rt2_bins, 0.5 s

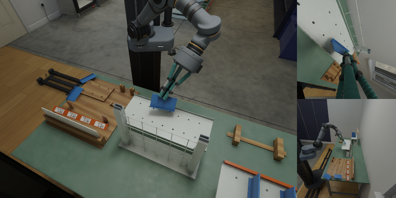R 659 82 255, 41 -56 -72, 84 -8 54, 8. Base. Camera 1125 27 768, -66 -1 -75, 2 100 -3

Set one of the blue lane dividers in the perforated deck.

0 149 148 132 125 170 186 255 128 128 128
